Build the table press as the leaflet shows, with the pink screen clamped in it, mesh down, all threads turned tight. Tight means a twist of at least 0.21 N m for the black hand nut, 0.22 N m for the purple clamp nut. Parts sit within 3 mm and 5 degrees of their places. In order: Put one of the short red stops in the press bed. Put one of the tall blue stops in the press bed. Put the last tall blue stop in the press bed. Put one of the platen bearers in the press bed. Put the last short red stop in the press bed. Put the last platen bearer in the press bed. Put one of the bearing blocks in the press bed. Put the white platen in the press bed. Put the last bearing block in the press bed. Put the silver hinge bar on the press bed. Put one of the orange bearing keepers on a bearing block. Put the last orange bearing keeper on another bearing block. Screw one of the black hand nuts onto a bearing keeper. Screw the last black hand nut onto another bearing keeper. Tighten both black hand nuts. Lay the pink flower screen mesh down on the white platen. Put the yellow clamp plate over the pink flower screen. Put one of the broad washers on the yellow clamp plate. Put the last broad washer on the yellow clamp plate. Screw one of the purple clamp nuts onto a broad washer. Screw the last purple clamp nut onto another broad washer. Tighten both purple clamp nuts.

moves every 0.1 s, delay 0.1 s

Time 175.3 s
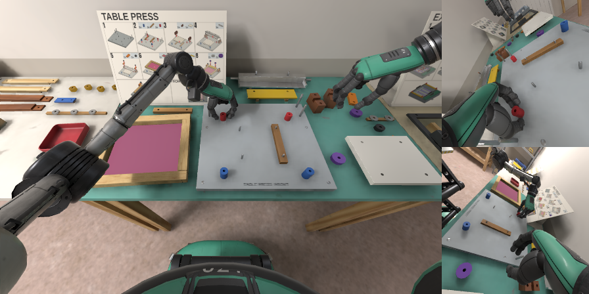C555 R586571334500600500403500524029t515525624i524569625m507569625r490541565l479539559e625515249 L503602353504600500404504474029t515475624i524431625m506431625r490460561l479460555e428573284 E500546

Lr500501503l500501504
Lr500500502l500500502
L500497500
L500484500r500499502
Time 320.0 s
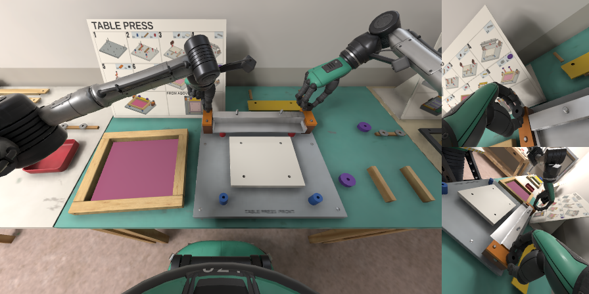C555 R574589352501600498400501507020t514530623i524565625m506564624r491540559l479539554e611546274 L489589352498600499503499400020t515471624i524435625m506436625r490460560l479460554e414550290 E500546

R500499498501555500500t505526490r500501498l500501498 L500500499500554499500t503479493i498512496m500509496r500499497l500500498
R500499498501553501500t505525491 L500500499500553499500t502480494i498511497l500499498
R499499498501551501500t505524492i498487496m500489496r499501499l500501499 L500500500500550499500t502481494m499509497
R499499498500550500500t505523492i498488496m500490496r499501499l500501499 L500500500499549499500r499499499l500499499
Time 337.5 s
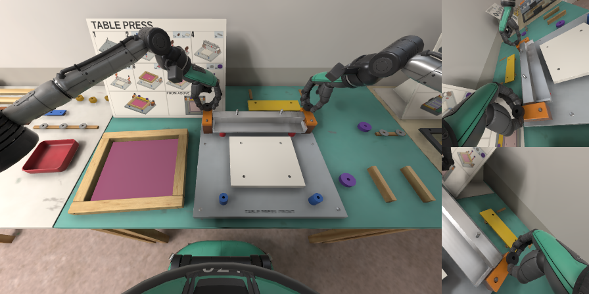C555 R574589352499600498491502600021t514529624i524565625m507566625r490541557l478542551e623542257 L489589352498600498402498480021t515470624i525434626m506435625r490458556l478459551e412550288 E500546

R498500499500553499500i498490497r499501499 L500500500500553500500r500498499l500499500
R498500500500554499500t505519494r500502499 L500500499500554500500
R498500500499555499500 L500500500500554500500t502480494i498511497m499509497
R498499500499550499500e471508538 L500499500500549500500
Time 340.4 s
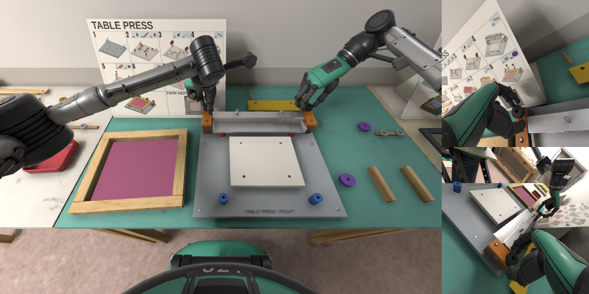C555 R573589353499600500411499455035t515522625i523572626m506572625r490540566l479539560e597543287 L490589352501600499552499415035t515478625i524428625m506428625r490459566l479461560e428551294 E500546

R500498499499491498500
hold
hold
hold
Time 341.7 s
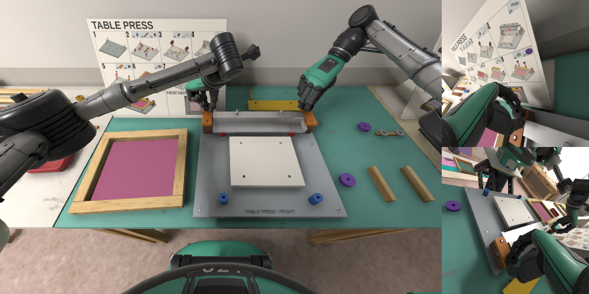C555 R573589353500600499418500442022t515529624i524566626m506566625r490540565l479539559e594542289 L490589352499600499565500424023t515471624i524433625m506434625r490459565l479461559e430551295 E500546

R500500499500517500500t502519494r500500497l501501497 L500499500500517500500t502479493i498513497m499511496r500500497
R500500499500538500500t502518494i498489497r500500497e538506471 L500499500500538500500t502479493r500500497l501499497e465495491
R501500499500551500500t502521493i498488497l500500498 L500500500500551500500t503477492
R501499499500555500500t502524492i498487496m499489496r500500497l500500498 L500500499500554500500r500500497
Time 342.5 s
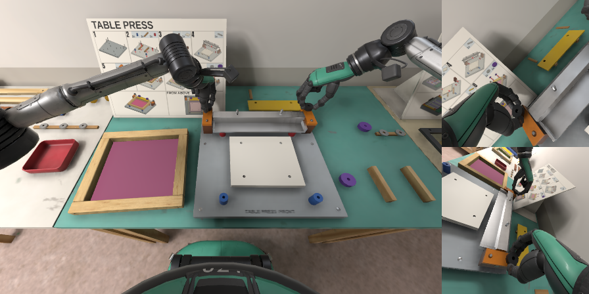C555 R574589352501600498413501550021t514529624i524564625m507565625r490540558l479540553e620543263 L489589352498600499459498409020t516470624i525435625m506435625r490459558l479460553e407548286 E500546

R500500498500549501500t504522493i498489497m499490496r500501499 L500500500499549499500t502480493m500510496l500499499
R499500498500548500500t504521494l500501499 L500500500499547499500
R499500498500548499500t504520494i498490497r499501499e502494497 L500499500500547499500i498510497r499499499l500499499
R499500499500550499500m500490496r499501499 L500499500500549499500l500499499
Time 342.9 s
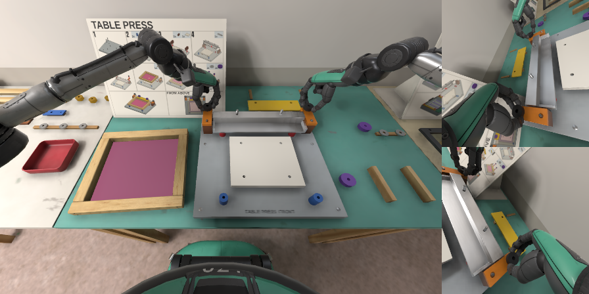C555 R574589352500600498466502594021t514529624i524565626m506565625r490541557l478541552e624541256 L489589352498600499410498456020t516470624i525435625m506435625r490458557l478459552e409549287 E500546

R499500499500552499500t504519494r499501499 L500499500500551500500i498511497r500499499
R498500499500553499500m500491497r500502499 L501499500500553500500t501479493r500499499
R498500500500554499500 L501500500499554500500
R498500500499555499500e473509539 L501500500499554500500
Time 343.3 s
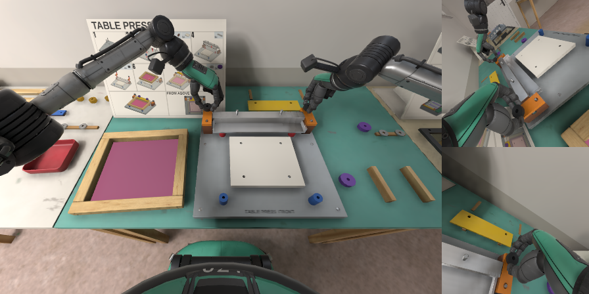C555 R573589352499600499539501592021t515529624i524565626m506566625r490543556l478542551e618544265 L489589352499600499404499529020t516470624i525435625m506435625r490457556l478458551e427548295 E500546

R498500500499549499500 L501499499500548500500
R498500500499529498500 L500499499500528500500
L500499499500510501500
Lt501480493i498510497m500508497
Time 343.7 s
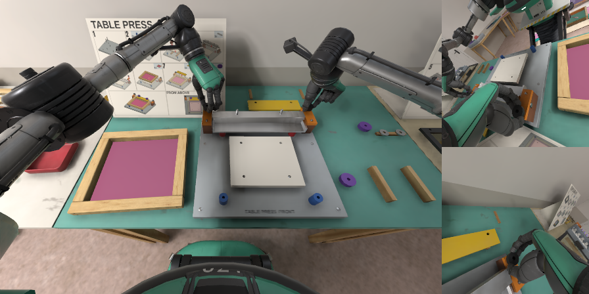C555 R573589352499600500582501558021t514529624i524565625m506566625r490543556l478542551e611545274 L490589352500600498433501574020t516471624i525435625m506436625r490457556l478458551e443542299 E500546

hold
Rt503512497i499493498m500493498 Lt501486496i498506498m500505498
R499500499500498500500t501503500i500498500m500498500 L500499499501498501500t500497500i500501500m500501500
R499500499500494500500t500499500i500501500m500501500 L500499500501493501500t500501500i500499500m500499500
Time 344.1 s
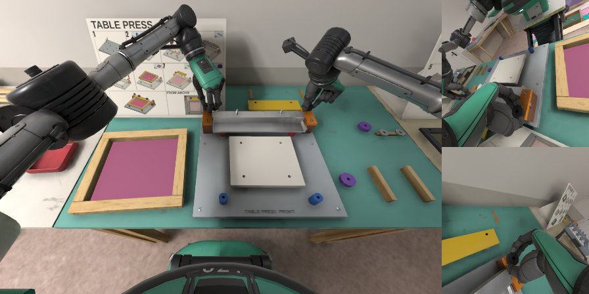C555 R573589352499600500581501558022t514528624i524565626m506566626r490543556l478542551e611545274 L490589352499600499433500574022t515472624i524435625m506435625r490457556l478458551e443542299 E500546

R499500499499484500500t500499500i500501500m500502500 L499499500501484500500t500501500i500498500m500498500e476505497
R500500500499473500500t500498500i500502500m500502500 L499500500501473500500t500501500i500498500m500498500
R501500499500459501500t500498500i500502500m500502500 L498500500501459500500t501501500i500498500m500497500
R501500499500448501500t500494500i500505500m500505500r500499502l500499501 L499500499500448500500t501505500i500495500m500495500r500501502l500501501e441515481
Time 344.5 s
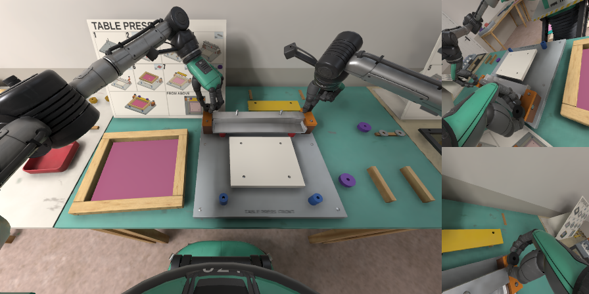C555 R573589352499600498554502584027t514526625i524568626m506569626r490543556l478542551e617544267 L490589352498600499410499544026t515474625i525433625m506433625r490457556l478458551e429547296 E500546

R501499499501443501500m500504499r500497503l500499504 L499500499500443500500t500505500r500502506l501503503
R502499499501443501500t501496500r500499505l500499503 L499500499501443500500t500503500i499496500r500501504l501502505
R503499500501447501500t501499500r500499503l501499505e509491483 L499500499501447499500t499501500r500503504
R502499502501450501500m500499500r500501505l500500503 L500500499501451499500m500499500r500501505l500500502
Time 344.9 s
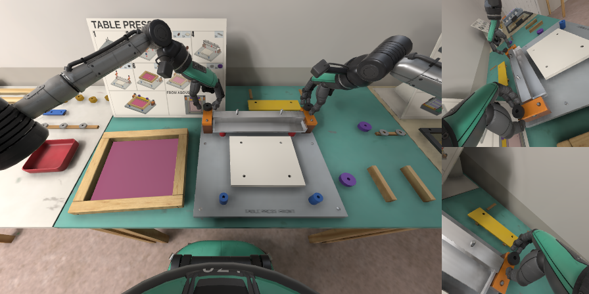C555 R573589352500600497477503597036t515521625i524572626m506573625r490541560l478540555e623541257 L489589352498600498406497467035t515478625i524428625m506429625r490459561l479461555e409549287 E500546

R502498502501452501500r500499505l500500503 L501500499501452500500l500500503
R502500501501452501500r500499505l500500502 L501500499501453500500
R502499502501450501500 L501500500501451500500r500500502l500500503
R500500502500446501500 L500500500501447500500r500500501
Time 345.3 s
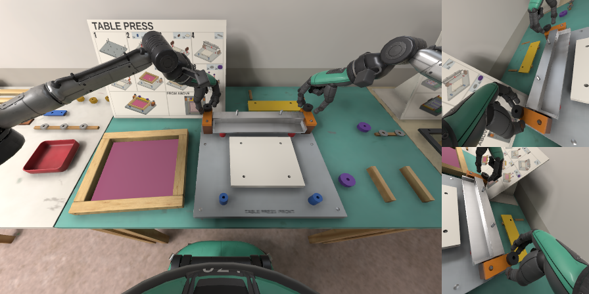C555 R574589352501600499420501560035t515521625i524572626m506572625r490540566l478540558e621543262 L489590352499600498449498414035t515479625i524428625m506428625r490460565l478461558e406548286 E500546

R499500501500444501500l501500501 L500500500501444501500
R499500501500442501500e464502545 L501500500501443501500l501500501
R500499501500442500500 L501500501500443501500
R499499501500442499500l500499501 L501499501500443501500
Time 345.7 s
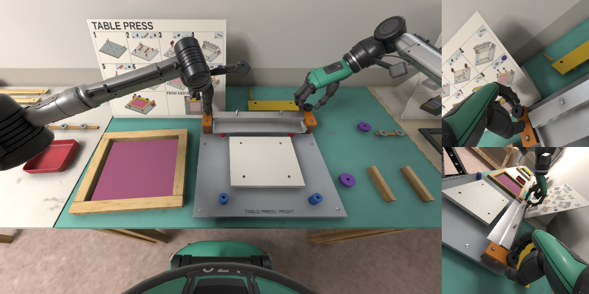C555 R574589353499600500402499482035t515521625i524572626m506571625r490540566l479540559e606544279 L490590352500600499527499404035t515479625i524428625m506428625r490460566l479461559e419550292 E500546

R499499500500453499500 L500499499500453502500
R499499499499474499500 L500499498500474502500
Lt502500500
R501499499
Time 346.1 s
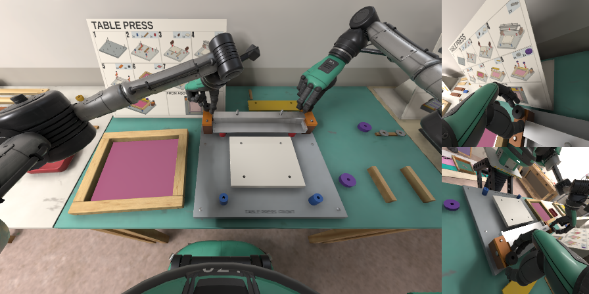C555 R573589353499600499419499442035t515521625i524572626m506571625r490540566l478539560e595542289 L490589352499600499565500424034t513477624i524428625m506428625r490460566l479461560e430552295 E500546

Lt503501500
L501500500t501501500
Rt500503500i500496500m500498500 Lt500498500i500502500m500502500
Rt500506500i500494500m500495500 Lt499495500i500505500m500507500
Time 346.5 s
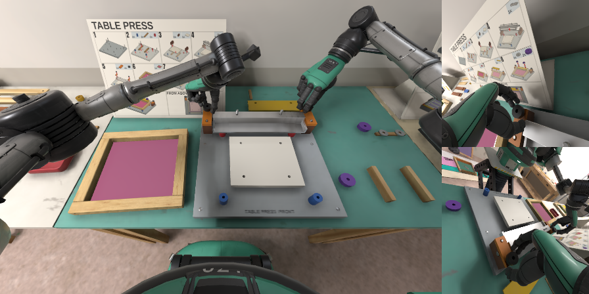C555 R574589353500600499419499442034t515522625i524572626m506571625r490540566l478539560e595542289 L490589352499600499565500424035t515478624i524428625m506428625r490460566l479461560e431551295 E500546

Ri500493500
Rt500505500i500493500m500495500 Lt500495500i500505500
Rt500505500i500498499m500495500 Lt500495500i500505500m500499500
Rt500505499i499495499m500498500 Lt500495500i500499500
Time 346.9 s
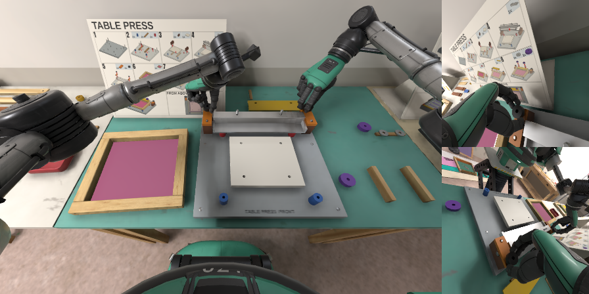C555 R573589353500600499419499442024t515527625i524566626m506566626r490540566l478539560e595542289 L490589352499600499565500424024t515472625i524433626m506432625r490460566l479461560e431551295 E500546

Rt501517495i498490497m500493497r500500498l500500498 Lt501490497i499505498m500506498r500500499l500500499
Rt502521493i498487497m500491496r500500497l501500497 Lt502481493i498511496m500512496r500500497l500500497
R500500500500502500500t502517494i498489496m500492496 L500500500500502500500t502483494m500511496
R500500500500519500500t501515495i499490497m500493497r500500497l501501497 L499500500500519500500t502480493i498512497m500511496r500500497e481495497
R501500499500540500500t501514496r500500497e539506470 L499500500500540500500t502479493r500500497l501499498
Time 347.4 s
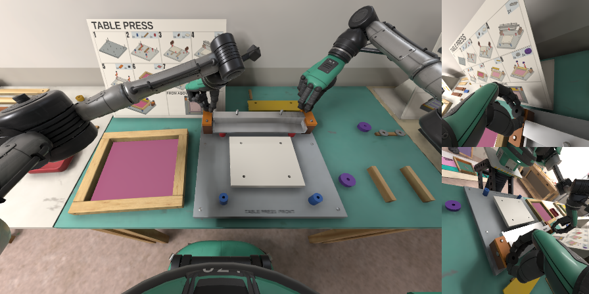C555 R573589352500600499417499445021t515529624i524565626m506565625r490540563l479539557e597543287 L490589352499600499562500421021t515470624i524434625m506434625r490460563l479461557e428551295 E500546

R501499499500552500500t501518494i498489497m500492497l501500498 L499500499500551500500l501499498
R501499499500555500500t502522492i497487496m500490496r500500497l500500498 L500500499500554499500t502475491i499512497m499512496r500500497l501499498
R501499499500555500500t504525491i497486495m499488495l500500498 L500500500499554499500t501473490i499514496m499513495r500500497l500500498
R501499499501555500500r500501497l500500498 L499500500499554499500t502471488i498515495m499514494l500500498e470495484
